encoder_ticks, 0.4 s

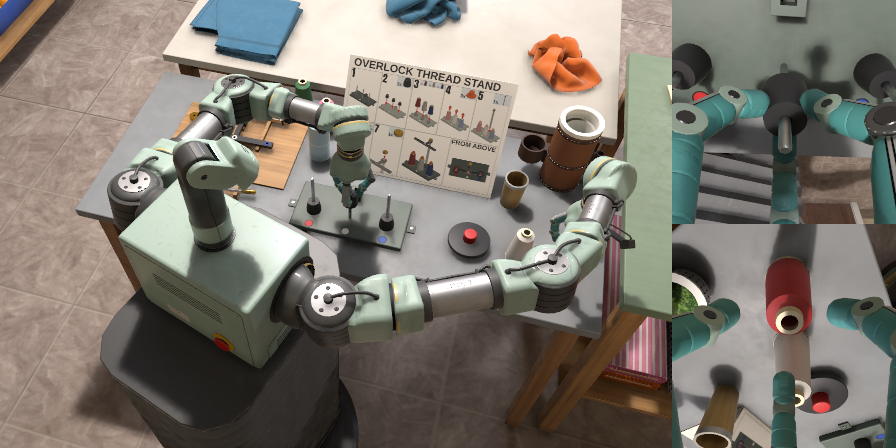R joints 98 54 -103 58 -115 104 15, 561 -513 146, 0 0 -100, -71 70 0, 65, tips 0 -41 146, 35 20 147, -35 20 147. L joints 81 14 -83 101 -138 119 6, 452 -4 111, 0 -1 -100, 77 -64 0, 24, tips 0 21 146, 17 -10 146, -17 -9 146. Torso joints 287. Base. Camera -373 -507 1321, 49 32 -81, 54 -84 -1
3163,2663,871,2704,738,3237,2215,65,0,-41,146,35,20,147,-35,20,147,2973,2203,1107,3194,481,3397,2118,24,0,21,146,17,-10,146,-17,-9,146,287,0,0,2048

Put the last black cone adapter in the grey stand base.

3163,2663,871,2704,738,3237,2214,66,0,-41,146,35,20,147,-35,20,147,2907,2207,1077,3184,438,3334,2137,9,0,5,140,3,3,137,-2,3,137,287,0,0,2048
